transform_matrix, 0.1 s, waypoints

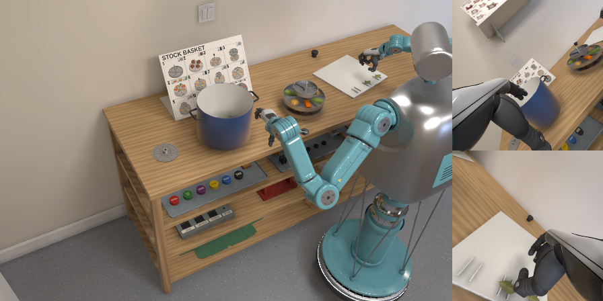R 584 -295 937, 3 0 -100, 100 4 3, 19, tips 16 23 106, 17 70 107, 6 43 74. L 292 520 1092, 34 -6 -94, -92 16 -34, 96, tips 15 12 123, 21 -106 124, 4 -106 125. Base. Camera -630 1244 2128, 61 -37 -70, -49 -87 3
right matrix: -0.038 0.999 0.028 0.584 0.999 0.038 0.000 -0.295 -0.001 0.028 -1.000 0.937; gripper: 0.019; thumb: 0.016 0.023 0.106; index: 0.017 0.070 0.107; middle: 0.006 0.043 0.074
left matrix: -0.175 -0.924 0.339 0.292 -0.985 0.164 -0.062 0.520 0.001 -0.344 -0.939 1.092; gripper: 0.096; thumb: 0.015 0.012 0.123; index: 0.021 -0.106 0.124; middle: 0.004 -0.106 0.125
base: 0.000 0.000 0.000

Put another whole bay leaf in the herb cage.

right matrix: -0.099 0.995 0.028 0.578 0.995 0.099 0.002 -0.400 -0.001 0.028 -1.000 0.900; thumb: 0.017 0.022 0.107; index: 0.017 0.071 0.108; middle: 0.006 0.044 0.074
left matrix: -0.173 -0.927 0.333 0.293 -0.985 0.162 -0.060 0.520 0.002 -0.339 -0.941 1.092
